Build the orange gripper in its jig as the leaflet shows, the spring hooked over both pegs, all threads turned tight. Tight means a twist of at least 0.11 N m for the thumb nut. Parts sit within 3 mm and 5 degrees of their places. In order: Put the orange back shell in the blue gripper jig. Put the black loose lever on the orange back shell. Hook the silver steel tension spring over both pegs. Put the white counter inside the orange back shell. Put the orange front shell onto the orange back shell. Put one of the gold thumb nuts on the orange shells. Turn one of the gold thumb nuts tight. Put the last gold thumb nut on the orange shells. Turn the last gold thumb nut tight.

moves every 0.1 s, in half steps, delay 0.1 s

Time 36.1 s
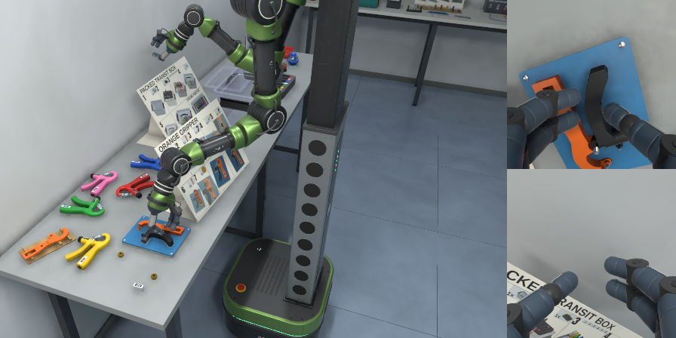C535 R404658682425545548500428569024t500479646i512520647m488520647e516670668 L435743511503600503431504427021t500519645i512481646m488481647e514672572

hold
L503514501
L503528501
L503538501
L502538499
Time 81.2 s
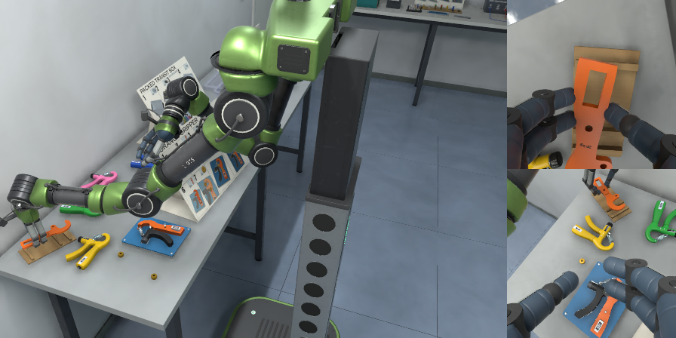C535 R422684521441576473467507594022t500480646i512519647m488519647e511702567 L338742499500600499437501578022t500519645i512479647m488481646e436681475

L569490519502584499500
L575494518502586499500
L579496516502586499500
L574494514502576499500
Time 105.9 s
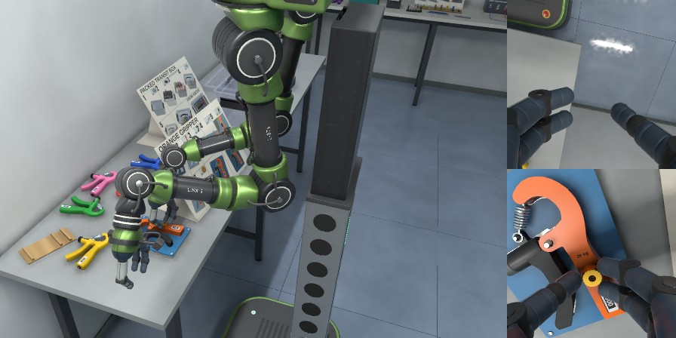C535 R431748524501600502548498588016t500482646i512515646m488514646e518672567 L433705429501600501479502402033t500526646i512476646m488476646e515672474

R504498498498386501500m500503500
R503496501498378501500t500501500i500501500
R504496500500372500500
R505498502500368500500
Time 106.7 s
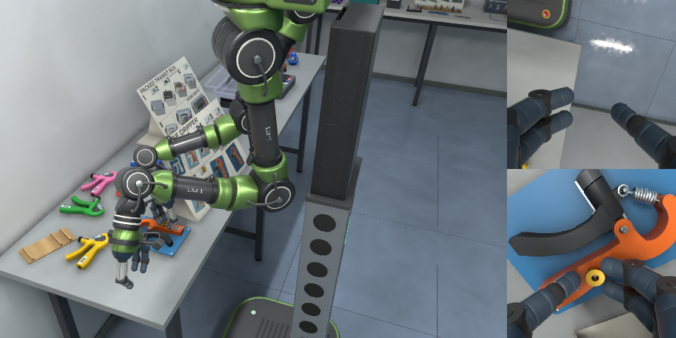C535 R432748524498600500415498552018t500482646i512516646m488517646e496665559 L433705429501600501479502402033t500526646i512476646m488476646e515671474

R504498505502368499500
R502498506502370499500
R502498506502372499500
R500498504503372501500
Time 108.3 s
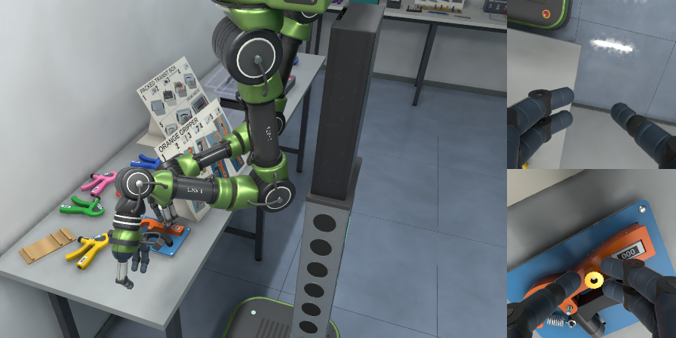C535 R431748525503600500582498442018t500482646i512516646m488517646e514671560 L433705429501600501479502402033t500526646i512476646m488476646e515672474

hold
hold
hold
hold
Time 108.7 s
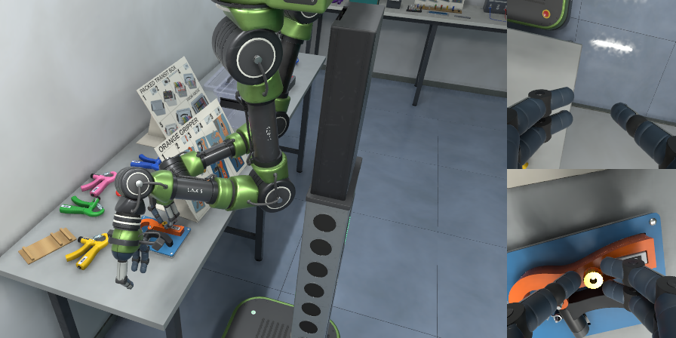C535 R431748524502600499587498451018t500482646i512516646m488517646e516671562 L433705429501600501479502402033t500526646i512476646m488476646e515672474

hold
Rt500504500i500497500m500496500
Rt500505500i500496500
Rt500505500i500496500m500496500
Rt500505500i500496500m500495500
Rt500499500i500496500m500500501
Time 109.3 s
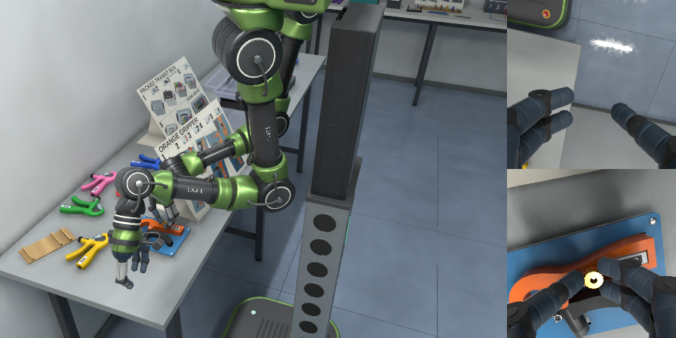C535 R431748524502600499587498451010t500486646i512513646m488514647e516671562 L433705429501600501479502402033t500526646i512476646m488476646e515672474

Rt500501499i500500501m500499500
Rt500506497i500497498m500496498
Rt500512495i500494497m500492496
R502498499500502500500t500511496m500493497
R503498501500516500500
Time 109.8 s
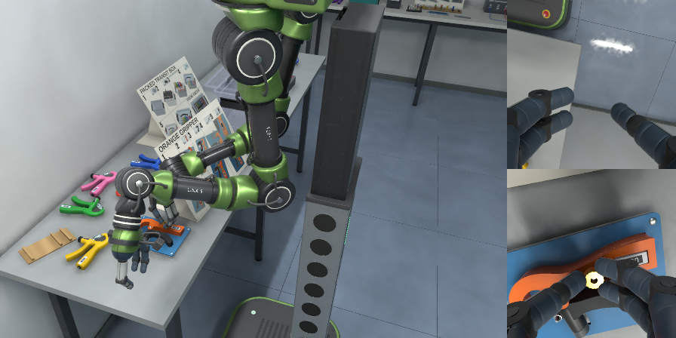C535 R431748524502600499587497451007t500488645i512511646m488513646e516671562 L433705429501600501479502402033t500526646i512476646m488476646e515672474

R503498501501536502500i500494498
R503498503501572502500m500492497
R503498503502606499500
R503498503502630499500t500510496i500493498m500491497
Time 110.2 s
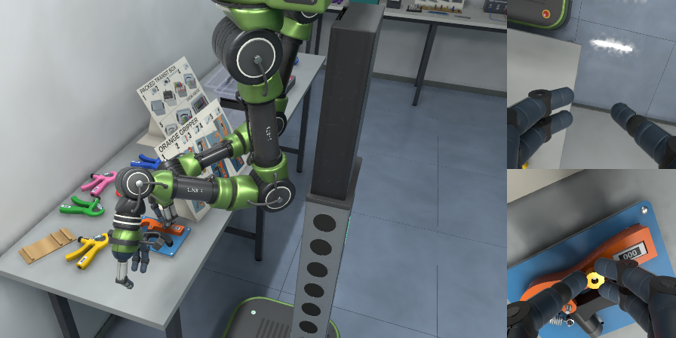C535 R431748525501600498564498423007t500488645i512511646m488513646e511670558 L433705429501600501479502402033t500526646i512476646m488476646e515672474

R504498500502638499500t500511495i500492497m500490496
R504498500502640499500t500512495
R505496502502640499500
R505496502501640497500m500490496
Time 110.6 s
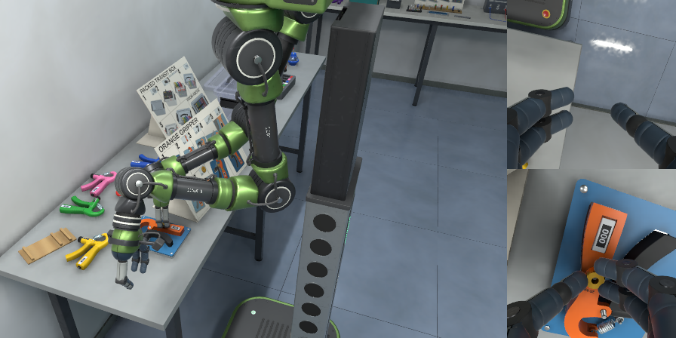C535 R431748525499600498485498401006t500488645i512511646m488513646e499664551 L433705429501600501479502402033t500526646i512476646m488476646e515672474

R506498499499638498500
R506498499499636498500
R504498500499636498500
R504498498499636498500
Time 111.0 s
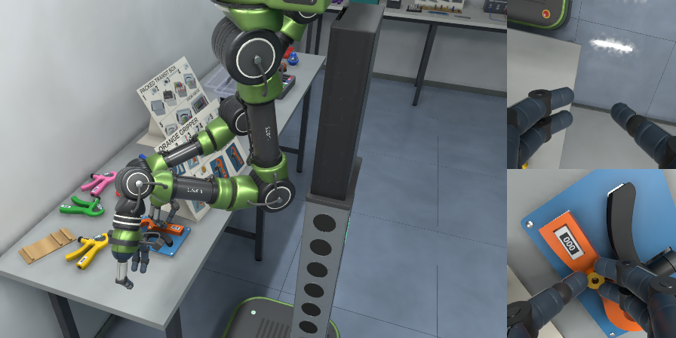C535 R432748524498600499417498445006t500488645i512511646m488513646e490661551 L433705429501600501479502402033t500526646i512476646m488476646e515671474

R504498498499636498500
R503498497497636499500
R504498498497638499500
R501498497497640499500
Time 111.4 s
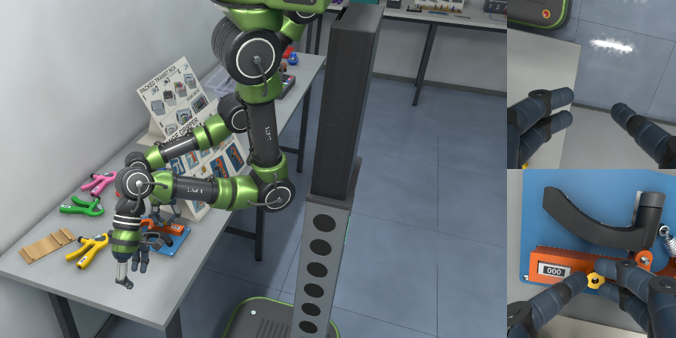C535 R432748524498600502403498524006t500488645i512511646m488513646e492662556 L433705429501600502479502402033t500526646i512476646m488476646e515671474

R501498497498640501500
R501498497496640502500
R501498497496640502500
R500498500496640502500
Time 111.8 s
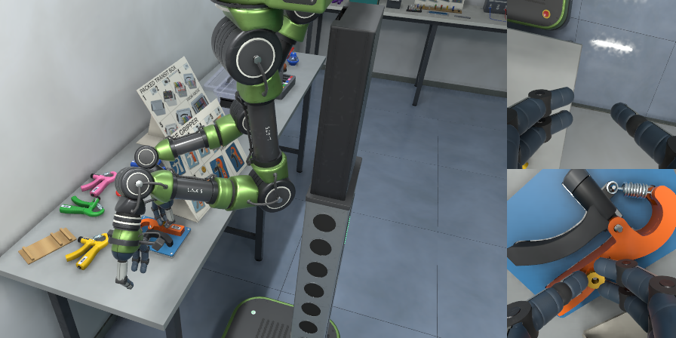C535 R432748523500600503453497588006t500488645i512511646m488513646e503668563 L433705429501600502479502402033t500526646i512476646m488476646e515671474

R498498501497640503500
R498498501499634503500
R500498500499626503500
R500498500499614503500
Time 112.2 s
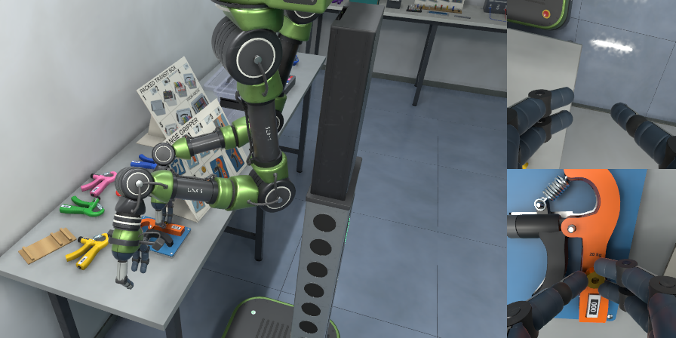C535 R431748524502600503532497595006t500488645i512511646m488513646e515671566 L433705429501600501479502402033t500526646i512476646m488476646e515671474

R500498500499602503500
R501498502499588503500
R503498501500574504500t500510496m500489496
R503498501502550504500
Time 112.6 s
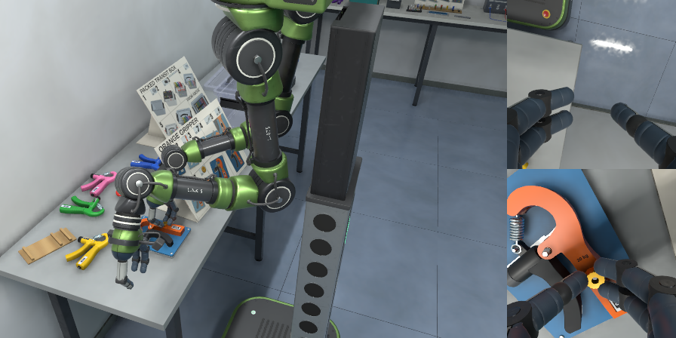C535 R431748524503600501578497563006t500488645i512511646m488513646e520672567 L433705429501600501479502402033t500526646i512476646m488476646e515671474

hold
hold
hold
hold
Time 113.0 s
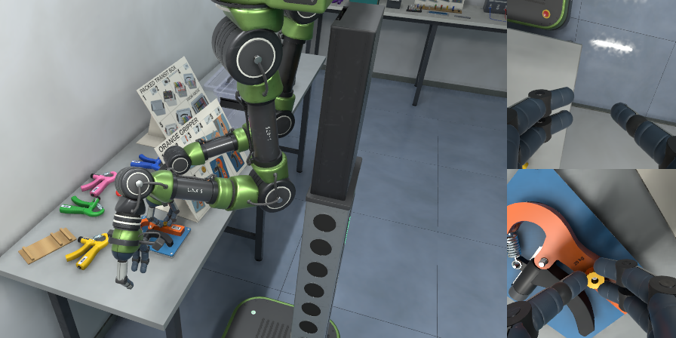C535 R431748524502600502584497554006t500488645i512511646m488512646e521672567 L433705429501600501479502402033t500526646i512476646m488476646e515671474

R502498499498494501500t500506498i500496498m500495498
R502496499498484501500t500499500i500499500m500499500
R502496499498458501500t500498500i500502500m500502500
R504496498500434500500t500498500i500503500m500503500
R504496498498414501500t500498500i500503500m500504500
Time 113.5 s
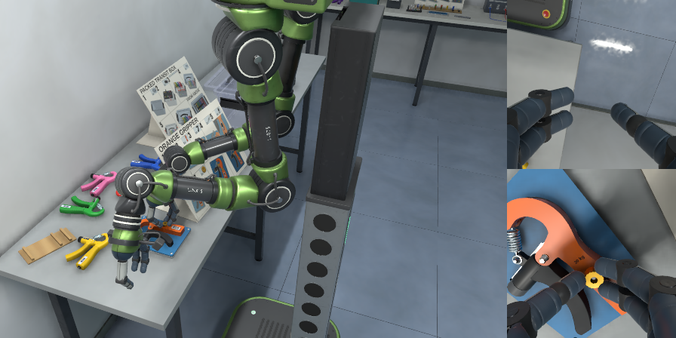C535 R431748524502600501575498566010t500485645i512512646m488513647e520672567 L433705429501600501479502402033t500526646i512476646m488476646e515671474

R504496498498404501500
R503498501498394501500i500501500m500501500
R503498501498386501500i500501500
R503498501500378500500
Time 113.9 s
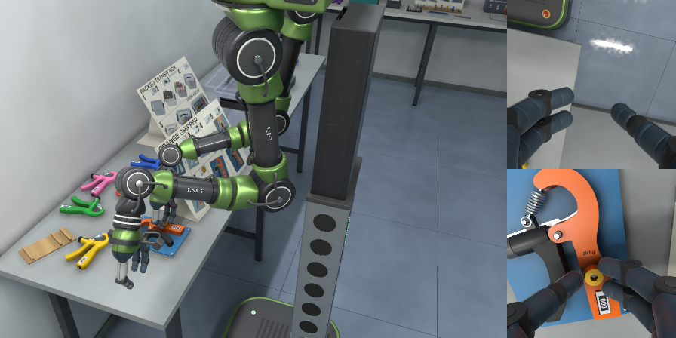C535 R431748523501600502525498597015t500484646i512515646m488516647e514671566 L433705429501600501479502402033t500526646i512476646m488476646e515672474

R504498500500372500500t500499500i500501500
R504498500500368500500i500501500
R505498502499368498500t500499500i500501500m500501500
R505498502501368497500t500499500i500501500
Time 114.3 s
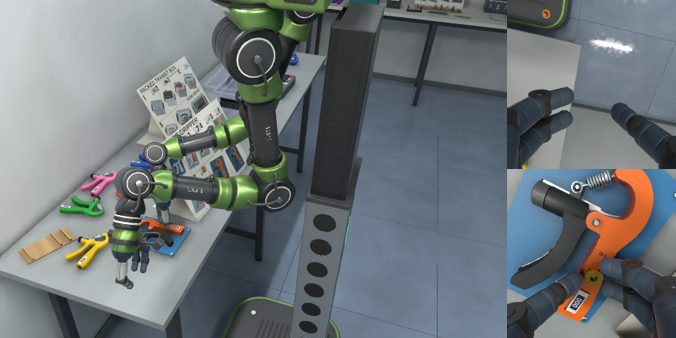C535 R432748523498600501450498587016t500483646i512516646m488516647e501667562 L433705429501600501479502402033t500526646i512476646m488476646e515671474

R504498505501368497500
R504498505502368499500
R504498505502368499500
R502498506502370499500
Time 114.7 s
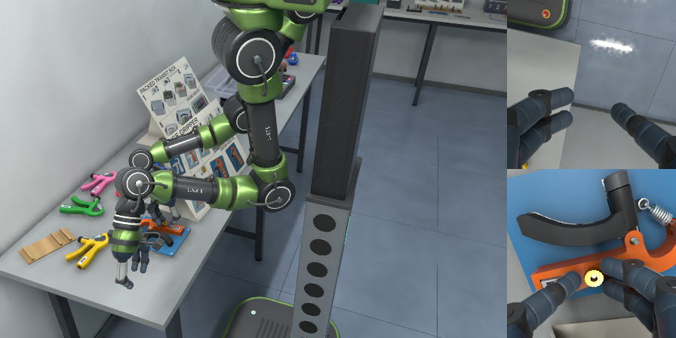C535 R432748524498600500403498525017t500482646i512516646m488517647e492662556 L433705429501600501479502402033t500526646i512476646m488476646e515671474

R502498504502370499500
R502498504503372501500
R502498504503372501500
R500498504503372501500
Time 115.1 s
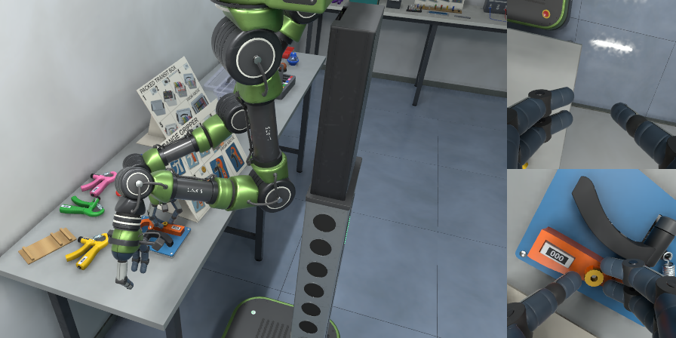C535 R432748524499600498414498449017t500482646i512516646m488517647e491661551 L433705429501600501479502402033t500526646i512476646m488476646e515671474

R500498504502370499500
R502498504502370499500
R501500502501368502500
R500500500501368502500
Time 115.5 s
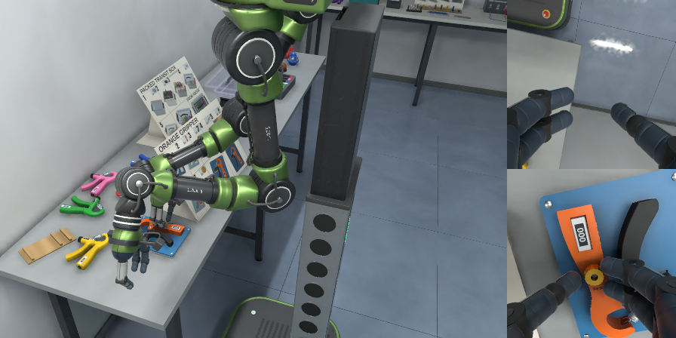C535 R431748525501600498476498403017t500482646i512516646m488517647e498664551 L433705429501600501479502402033t500526646i512476646m488476646e515671474

R500500500501368502500
R500498500501368502500
R500500500499370503500
R500500500498388501500
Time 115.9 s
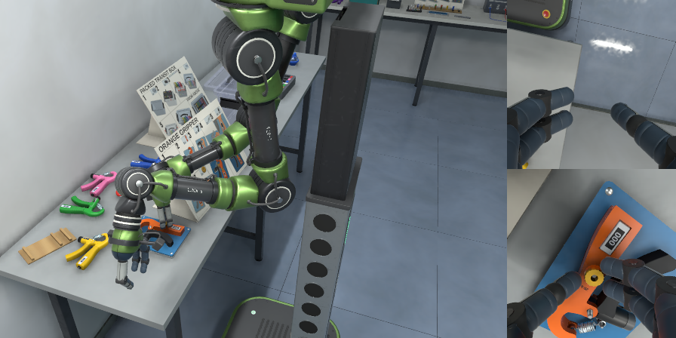C535 R431748525502600499553498415017t500482646i512516646m488517647e510669557 L433705429501600501479502402033t500526646i512476646m488476646e515671474

R502502499498414501500
R502500499496448502500
hold
hold
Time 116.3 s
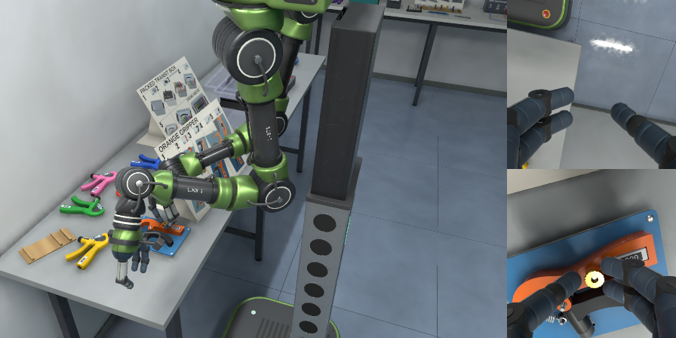C535 R431748524503600499587497450017t500482646i512516646m488517647e515671561 L433705429501600501479502402033t500526646i512476646m488476646e515672474

hold
R502498499501500502500
hold
hold
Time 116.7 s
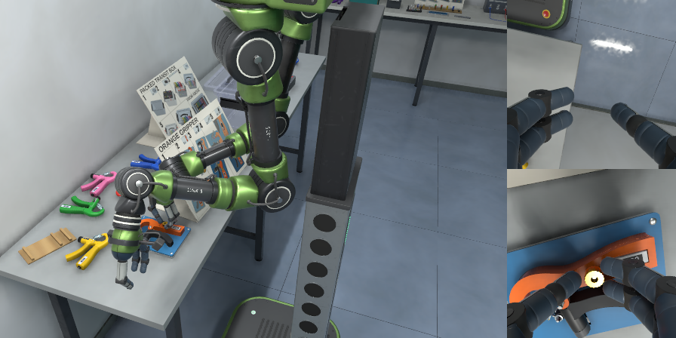C535 R431748524502600499587498451017t500482646i512516646m488517647e516671561 L433705429501600501479502402033t500526646i512476646m488476646e515672474

Rt500504500i500496500m500496500
Rt500505500m500495500
Rt500505500i500495500m500495500
Rt500505500i500495500m500495500
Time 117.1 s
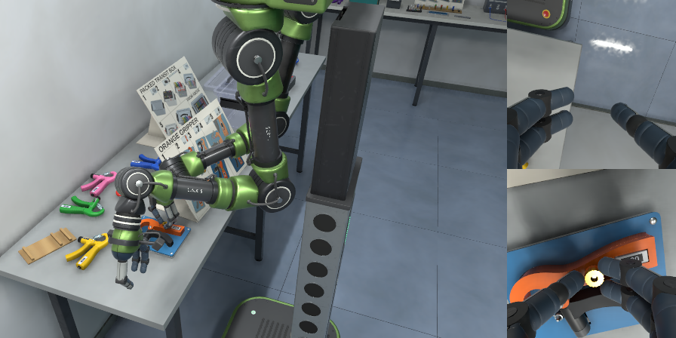C535 R431748524502600499587498451011t500486646i512514647m488514647e516671561 L433705429501600501479502402033t500526646i512476646m488476646e515672474

Rt500500499i500500499m500495500
Rt500505498i500497499m500497499
Rt500510496i500493497m500493497
Rt500513495i500491497m500493496
R503500501500502500500t500509496i500493498m500494497
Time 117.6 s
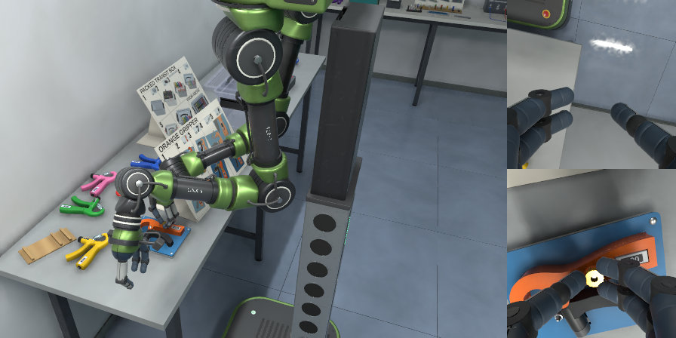C535 R431748524502600499587498451007t500487645i512512646m488512647e516671561 L433705429501600501479502402033t500526646i512476646m488476646e515672474

R503498501500516500500
R503498501500536500500
R503498503500572500500
R505498502500606500500
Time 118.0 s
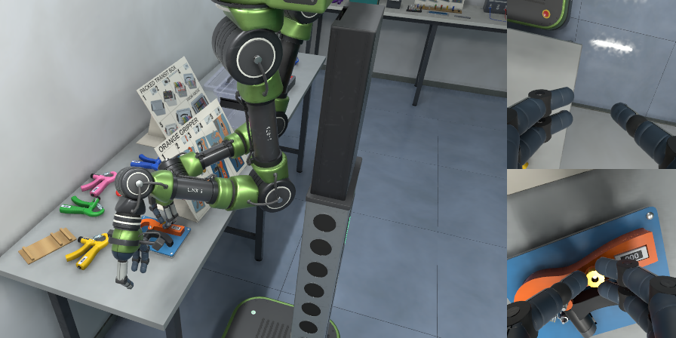C535 R431748525502600499576498435007t500488645i512512646m488512646e513670560 L433705429501600501479502402033t500526646i512476646m488476646e515672474

R505498502501630502500t500509497m500492497
R505498502502638499500t500510496i500493497m500491497
R505498502502640499500t500511495i500492496m500490496
R504498500501640497500t500512495
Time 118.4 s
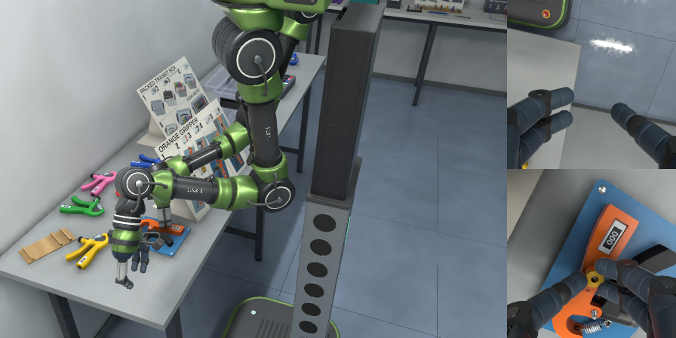C535 R431748525500600498506498400007t500488645i512511646m488512646e502666553 L433705429501600501479502402033t500526646i512476646m488476646e515672474

R504498500501640497500i500492497
R504498500501638497500
R504498500499636498500
R506498499499636498500
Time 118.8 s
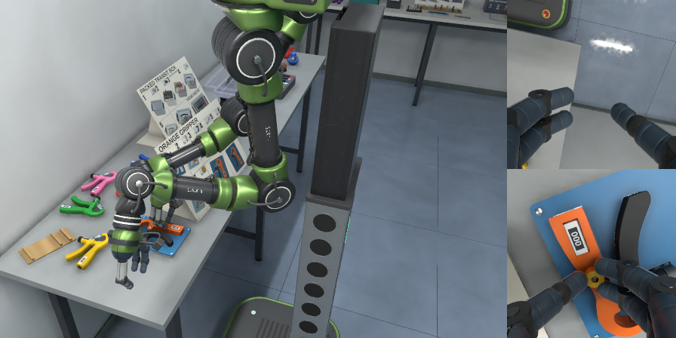C535 R432748524498600499430498429006t500488645i512511646m488512646e491661550 L433705429501600501479502402033t500526646i512476646m488476646e515671474

R506498498499636498500
R504498498499636498500
R504498498497636499500
R504498498498638501500
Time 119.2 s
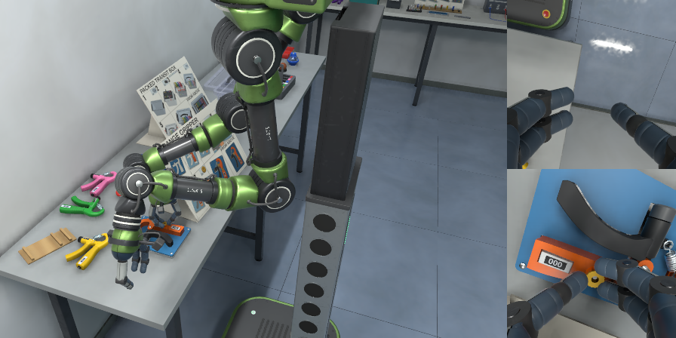C535 R432748524498600501400498504006t500488645i512511646m488512646e490661555 L433705429501600501479502402033t500526646i512476646m488476646e515671474

R502498499498638501500
R502498499498640501500
R500498500498640501500
R499498498498640501500
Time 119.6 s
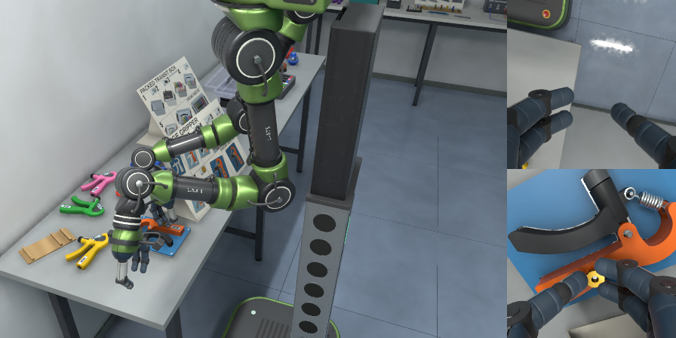C535 R432748524499600502436498577006t500488645i512511646m488512646e500667561 L433705429501600502479502402033t500526646i512476646m488476646e515671474

R497498499498640501500
R500498500497638503500
R498498501499632503500
R500498500499624503500
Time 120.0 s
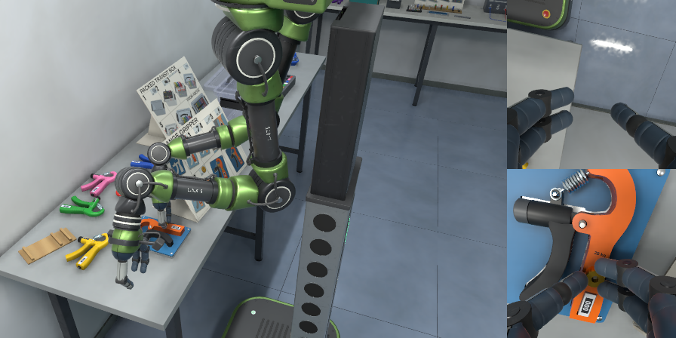C535 R431748523501600502514498599006t500488645i512511646m488512646e513671566 L433705429501600501479502402033t500526646i512476646m488476646e515671474

R498498501499612503500
R501500502500602504500
R502500504502588504500
R502500504502574504500
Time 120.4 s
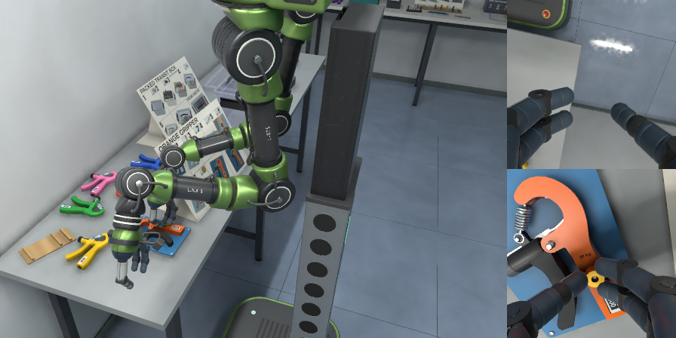C535 R431749524502600501571498571006t500488645i512511646m488512646e520672567 L433705429501600501479502402033t500526646i512476646m488476646e515671474

R501498502501548502500
R503498501
hold
hold
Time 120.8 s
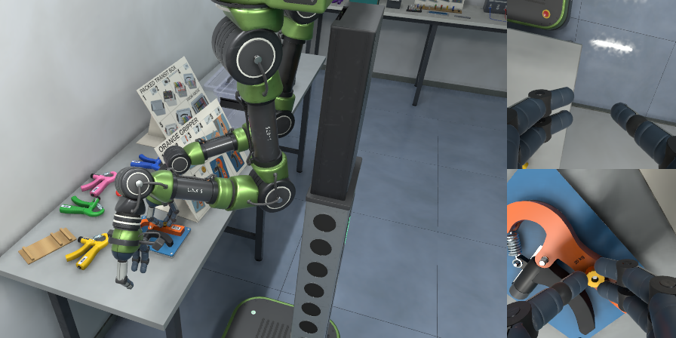C535 R431748524502600500584498554006t500488645i512511646m488512646e521672567 L433705429501600501479502402033t500526646i512476646m488476646e515672474

R503500501503500501500
hold
hold
R503498501
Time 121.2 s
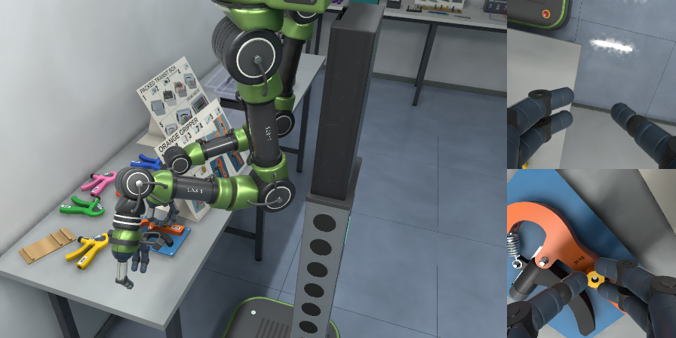C535 R431749524502600501584498554006t500488645i512511646m488512646e521672567 L433705429501600501479502402033t500526646i512476646m488476646e515671474

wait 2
R503498501500494500500t500505498i500496498m500494498
R503496501498484501500t500499500i500499500m500499500
R504496498498458501500t500499500i500502500m500502500
R504494498498434501500t500498500i500503500m500503500
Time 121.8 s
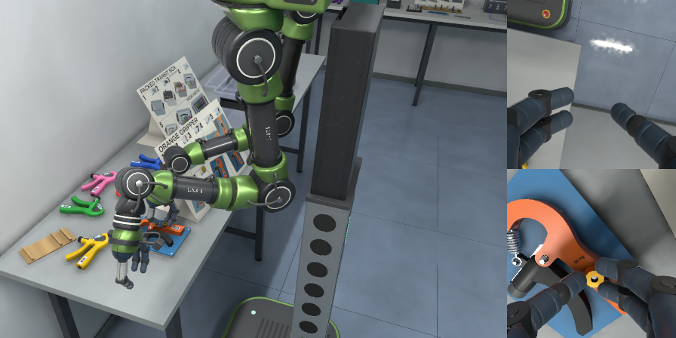C535 R431748524502600501578498562009t500486645i512512646m488512647e521672567 L433705429501600501479502402033t500526646i512476646m488476646e515672474

R502496499500414500500t500498500i500503500m500504500
R502496499498404501500
R502498499498394501500
R504498500498386501500t500499500i500501500
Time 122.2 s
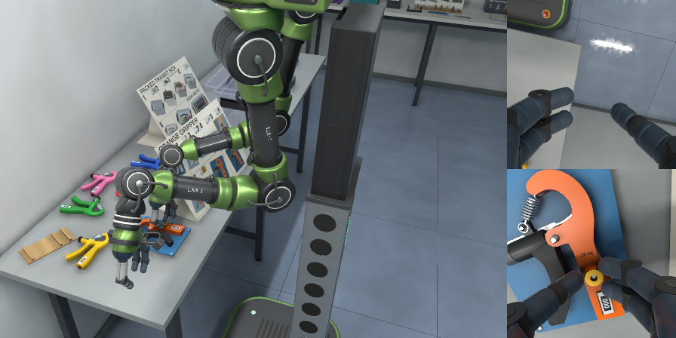C535 R431748523501600502534498594014t500484645i512515646m488516647e516672567 L433705429501600501479502402033t500526646i512476646m488476646e515672474

R504498500500378500500t500499500i500501500
R504498500500372500500t500499500i500501500
R504498500500368500500t500499500i500501500
R505498502499368498500t500499500
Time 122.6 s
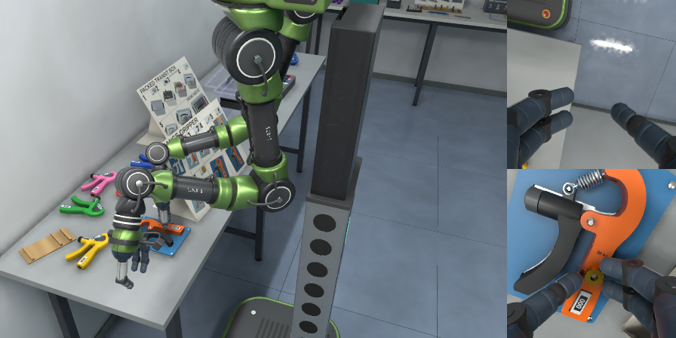C535 R432748523498600502459498591016t500483645i512516646m488516647e505669563 L433705429501600501479502402033t500526646i512476646m488476646e515671474

R503498503501368497500
R504498505501368497500
R504498505502368499500
R504498505502368499500
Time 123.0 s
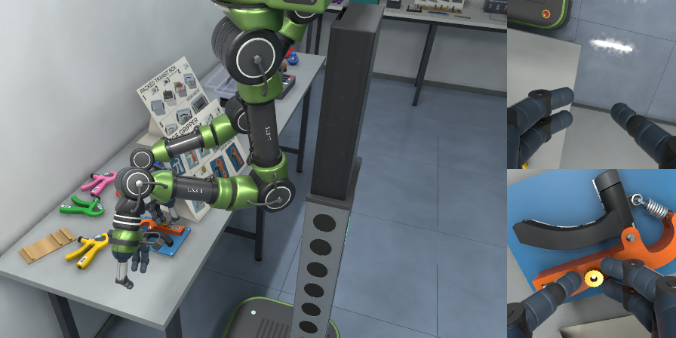C535 R432748524498600500406498534017t500482645i512516646m488516647e493663558 L433705429501600501479502402033t500526646i512476646m488476646e515671474

R502498506502370499500
R502498506502372499500
R502498504503372501500
R502498504503372501500
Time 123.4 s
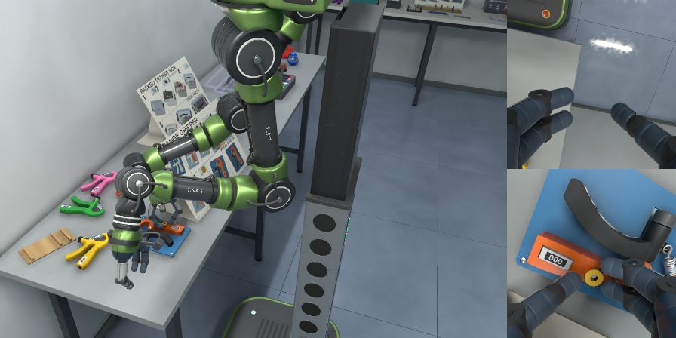C535 R432748524499600498409498458017t500482645i512516646m488516647e490660552 L433705429501600501479502402033t500526646i512476646m488476646e515671474

R499498503503372501500
R500498504502370499500
R502498504502368499500
R501498502501368502500
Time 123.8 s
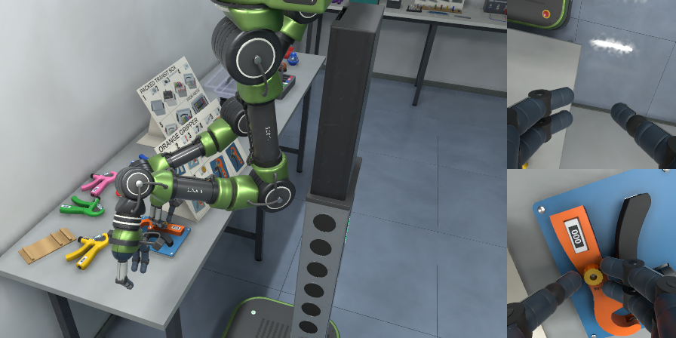C535 R431748525500600498466498406017t500482645i512516646m488516647e496663551 L433705429501600501479502402033t500526646i512476646m488476646e515671474

R500498500501368502500
R500500500501368502500
R500500500501368502500
R500500500499370503500
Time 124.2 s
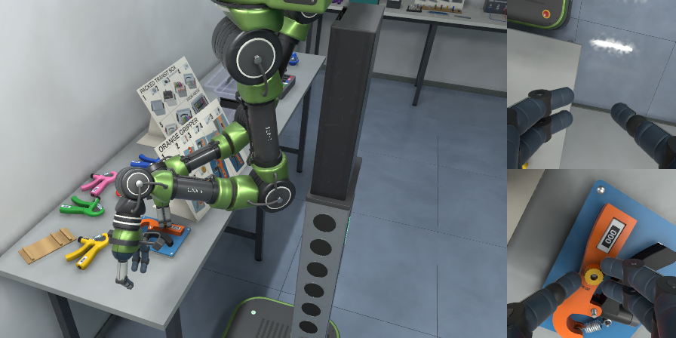C535 R431748525502600499544498410017t500482645i512516646m488516647e507668555 L433705429501600501479502402033t500526646i512476646m488476646e515671474

R500500500499388503500
R502502499498414501500
R502502499498448501500
R502500499
